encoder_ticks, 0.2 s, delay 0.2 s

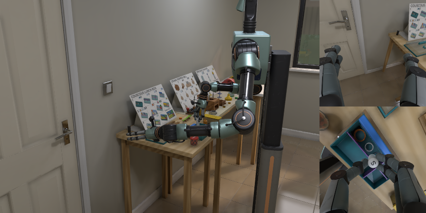R joints -25 21 120 19 -83 66, 328 -295 960, 18 4 -98, 56 -82 7, 13, tips 0 -16 145, 12 14 146, -12 13 147. L joints -6 36 88 105 -39 9, 560 312 1082, 75 -58 -32, -62 -78 -4, 126, tips 0 75 145, 12 -74 147, -12 -74 147. Torso joints 934. Base. Camera 161 1643 1661, 21 -93 -30, -98 -22 -1
1767,2285,3415,2269,1102,2794,13,0,-16,145,12,14,146,-12,13,147,1982,2453,3053,3242,1602,2156,126,0,75,145,12,-74,147,-12,-74,147,934,0,0,2048

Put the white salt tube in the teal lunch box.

1781,2165,3427,2115,1085,3076,0,0,-6,141,12,7,144,-12,3,144,1982,2453,3052,3242,1602,2156,126,0,75,145,12,-74,147,-12,-74,147,934,0,0,2048
